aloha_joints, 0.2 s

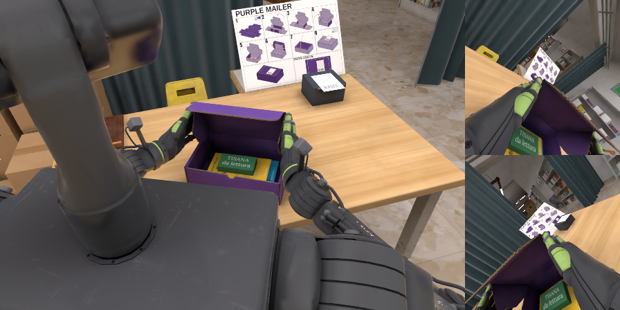R joints 20 39 -43 124 -12 -37 141, 498 -57 963, 45 88 -10, 89 -46 -2, 28, tips 56 105 72, 27 143 97, 5 154 101, -18 146 96, -43 118 90. L joints 23 42 -40 119 7 -24 128, 507 61 967, 32 -94 -9, -95 -32 2, 28, tips 55 -105 72, 28 -143 97, 4 -153 102, -17 -146 96, -42 -119 89. Torso joints 376. Base. Camera -144 -157 1461, 74 20 -64, 21 -98 -6
[0.395, 0.734, -0.700, 2.074, 0.119, -0.419, 2.228, 0.30, 0.055, -0.105, 0.072, 0.028, -0.143, 0.097, 0.004, -0.153, 0.102, -0.017, -0.146, 0.096, -0.042, -0.119, 0.089, 0.354, 0.688, -0.747, 2.168, -0.209, -0.639, 2.455, 0.30, 0.056, 0.105, 0.072, 0.027, 0.143, 0.097, 0.005, 0.154, 0.101, -0.018, 0.146, 0.096, -0.043, 0.118, 0.090, 0.376, 0.000, 0.000, 0.000]

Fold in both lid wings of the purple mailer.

[0.585, 0.907, -0.932, 2.066, 0.279, -0.333, 2.103, 0.30, 0.054, -0.104, 0.075, 0.026, -0.144, 0.095, 0.005, -0.153, 0.102, -0.019, -0.144, 0.099, -0.041, -0.120, 0.088, 0.481, 0.847, -0.887, 2.184, -0.035, -0.586, 2.318, 0.31, 0.055, 0.105, 0.074, 0.027, 0.143, 0.098, 0.004, 0.157, 0.096, -0.018, 0.144, 0.098, -0.043, 0.116, 0.091, 0.376, 0.000, 0.000, 0.000]
